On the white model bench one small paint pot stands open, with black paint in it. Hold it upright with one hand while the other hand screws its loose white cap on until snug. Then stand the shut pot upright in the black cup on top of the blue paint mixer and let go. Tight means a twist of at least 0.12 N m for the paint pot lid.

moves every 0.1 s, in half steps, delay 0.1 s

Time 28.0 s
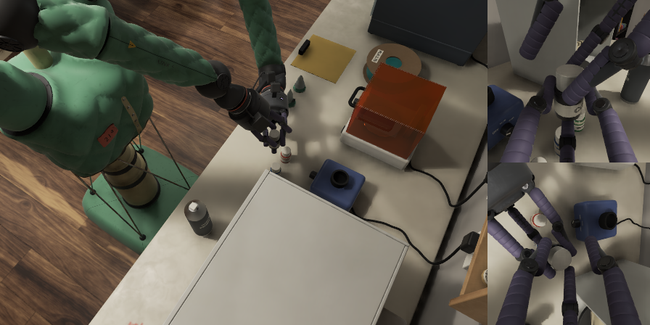C562 R513692373556583499583444498042e412585360 L511702371498500400413450502034e483622457

hold
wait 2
R498498500500500500504
hold
hold
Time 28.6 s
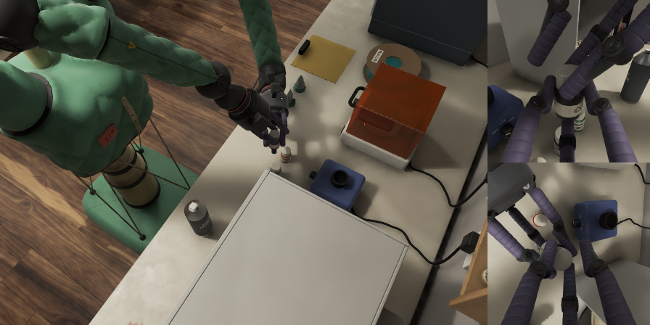C562 R513692373556583499583444498031e412585360 L511702371498500400413450502034e483622457

hold
R496496499
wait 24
L498496500500500500510
L498496500500500500508
hold
hold
hold
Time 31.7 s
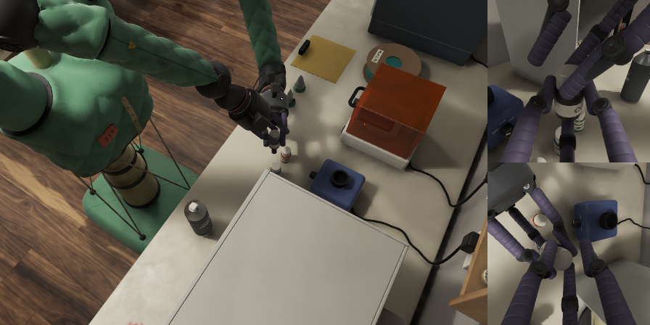C562 R513692373556583499583444498031e412585360 L511701371497500400413450502035e483622457

hold
L497496508
L498496526
R496490499 L499496557
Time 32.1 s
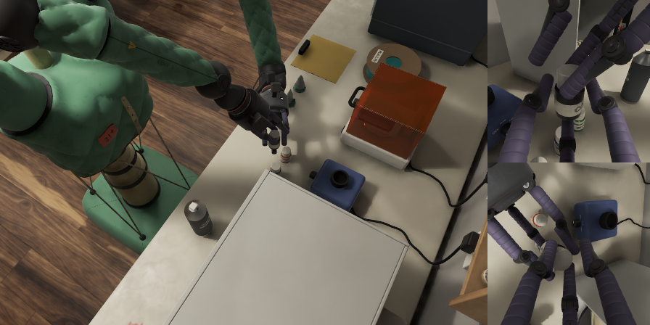C562 R513692373556583499583444498031e412585360 L511701371498500400413450502043e483622457

R496476499 L500492591
R505462497 L502486618
R520450489500502500500 L501474632
R546452477500504500500 L500470626500500500513
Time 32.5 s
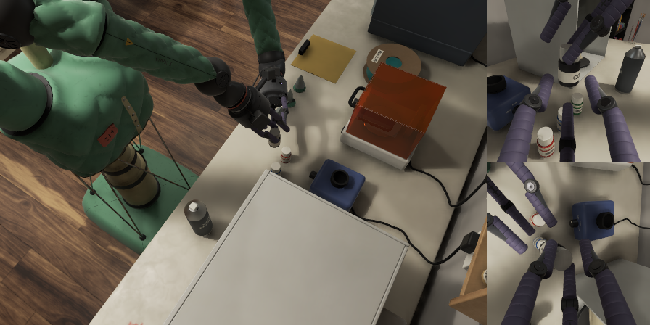C562 R513688373556583499583444498031e411583359 L512701386498500400413450502043e482621465

R575466461500506500500 L500472601
R601482449500506500500 L499478569
R617496442500506500500 L498488536500502500500
R623504439500508498500 L498492514
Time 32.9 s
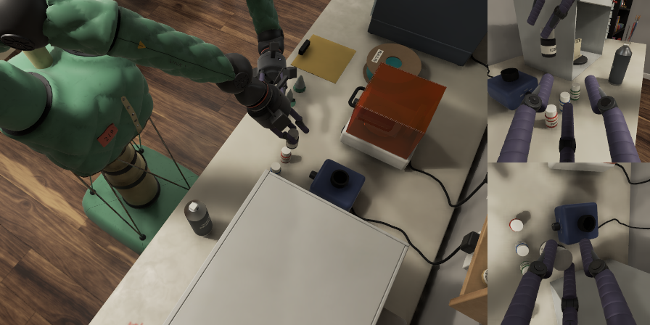C562 R526683367556583497583444496031e417584358 L512697402498500400414450501046e480617477

R623510439500508498500
R617518442499508496500
R602530447498506498500
R577542460498506498500
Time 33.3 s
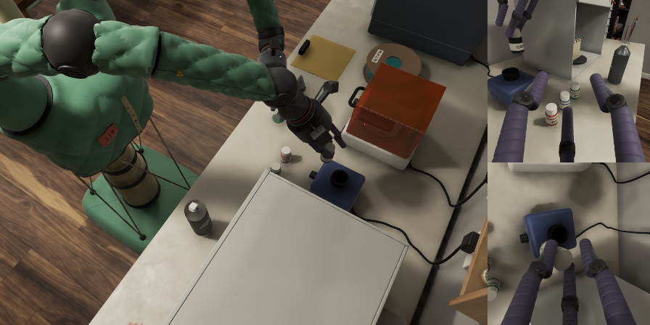C562 R547686357555583495583445492031e430599358 L512697403498500400414450502056e479616478

R546546475
R522538487
hold
R499506496
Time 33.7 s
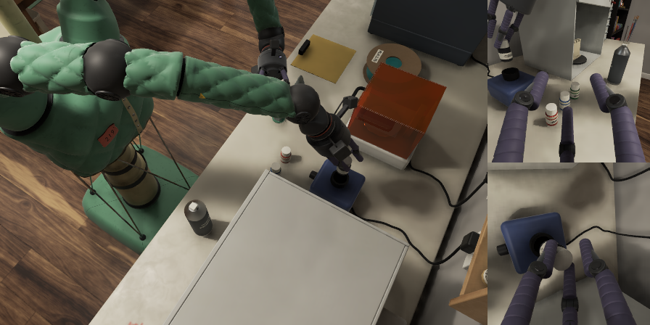C562 R555694353555583493583444491031e437616360 L512697403498500400414450502056e479616478

hold
hold
hold
hold
hold
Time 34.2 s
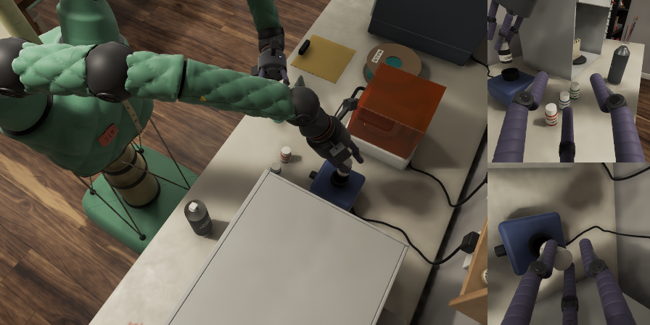C562 R555694353556583493582444491031e437618360 L512697403497500400414450502056e479616478

hold
R494494501
hold
hold
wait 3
